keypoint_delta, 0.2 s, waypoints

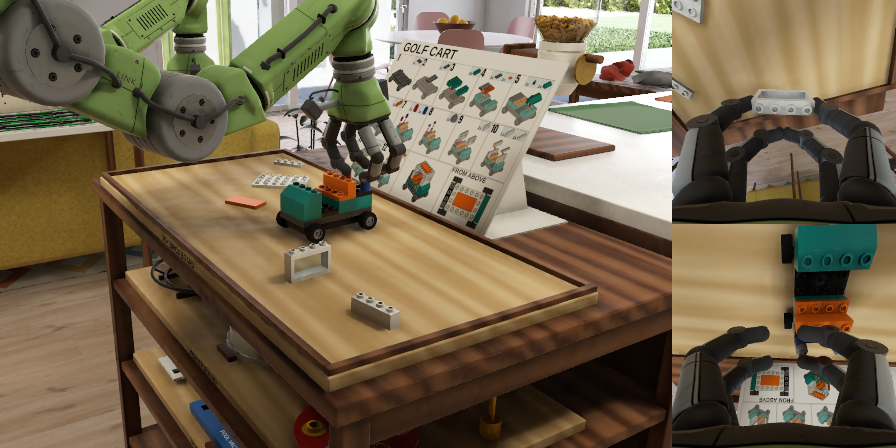R 47 298 1053, 13 99 9, -59 0 81, 27, tips 19 -21 131, 18 21 131, -18 22 131, -18 -21 131. L -272 309 1410, 0 100 0, -97 0 -25, 56, tips 18 35 146, 18 -38 146, -18 -5 139, -18 5 139. Base. Camera 404, 0 34 94, 100 -1 0

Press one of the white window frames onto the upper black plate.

R495484487493501498505501495t500499500i500500500m500499499r500500500 L532488467513501510487501491t500463486i500551478m500516491r500484491 B500500500
